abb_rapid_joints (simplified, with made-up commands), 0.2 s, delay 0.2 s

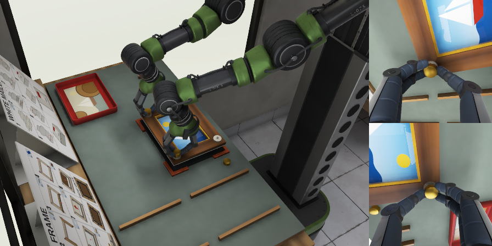R joints -4 34 47 1 -112 3, 615 -183 958, 15 0 -99, 99 2 15, 15, tips 0 -17 145, 12 16 146, -12 16 146. L joints -19 45 26 -1 -102 -3, 616 33 957, 13 -7 -99, -92 37 -15, 15, tips 0 18 145, 12 -12 145, -12 -16 146. Torso joints 835. Base. Camera 1028 715 1886, -38 -60 -71, -87 49 5
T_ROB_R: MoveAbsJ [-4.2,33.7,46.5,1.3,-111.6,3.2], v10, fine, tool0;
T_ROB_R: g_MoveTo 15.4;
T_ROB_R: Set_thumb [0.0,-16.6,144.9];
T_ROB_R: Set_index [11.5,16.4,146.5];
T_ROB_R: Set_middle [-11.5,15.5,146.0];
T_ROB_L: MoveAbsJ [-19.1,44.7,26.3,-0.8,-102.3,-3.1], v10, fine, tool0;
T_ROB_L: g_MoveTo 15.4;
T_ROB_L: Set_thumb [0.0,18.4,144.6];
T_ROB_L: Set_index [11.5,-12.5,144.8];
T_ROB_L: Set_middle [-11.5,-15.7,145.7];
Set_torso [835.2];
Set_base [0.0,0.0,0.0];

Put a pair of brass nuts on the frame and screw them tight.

T_ROB_R: MoveAbsJ [-0.7,29.1,54.2,28.8,-97.4,64.6], v600, fine, tool0;
T_ROB_R: g_MoveTo 1.0;
T_ROB_R: Set_thumb [0.0,-5.7,140.9];
T_ROB_R: Set_index [11.5,8.7,143.8];
T_ROB_R: Set_middle [-11.5,9.9,144.2];
T_ROB_L: MoveAbsJ [-22.3,36.7,41.2,-28.3,-92.5,-61.7], v600, fine, tool0;
T_ROB_L: g_MoveTo 0.6;
T_ROB_L: Set_thumb [0.0,9.3,141.6];
T_ROB_L: Set_index [11.5,-8.8,143.7];
T_ROB_L: Set_middle [-11.5,-10.4,143.7];
Set_base [0.0,-0.1,0.0];
